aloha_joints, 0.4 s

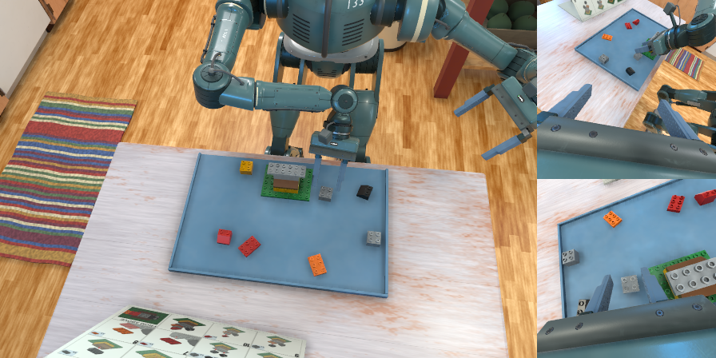R joints 88 5 -98 104 -135 94 106, 471 49 832, 68 -6 -73, -9 -100 0, 47. L joints 12 60 28 111 -70 100 -35, 380 348 977, 33 -69 -64, -90 -44 1, 110. Torso joints 263. Base. Camera 974 49 1735, -48 -14 -87, -18 98 -6
[0.210, 1.055, 0.489, 1.938, -1.217, 1.739, -0.618, 1.00, 1.534, 0.088, -1.708, 1.821, -2.362, 1.646, 1.847, 0.43, 0.263, 0.000, 0.000, 0.000]

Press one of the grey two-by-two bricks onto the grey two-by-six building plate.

[0.210, 1.055, 0.489, 1.938, -1.217, 1.739, -0.618, 1.00, 1.515, 0.085, -1.725, 1.814, -2.382, 1.633, 1.856, 0.43, 0.263, 0.000, 0.000, 0.000]
